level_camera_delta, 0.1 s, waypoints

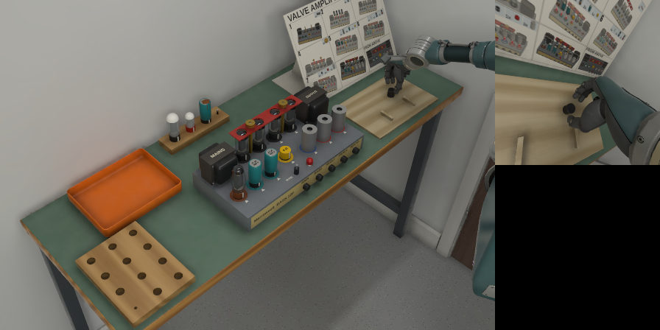R 463 1125 1499, 0 100 1, -17 -1 99, 38, tips 15 20 124, 24 74 126, 6 74 125, -10 40 66, -22 39 59. Base. Camera 1175, 0 70 71, 100 0 0

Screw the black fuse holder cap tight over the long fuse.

R500503501500499500499t500502500i500497500m500498500r500500500l500500500 B500500500
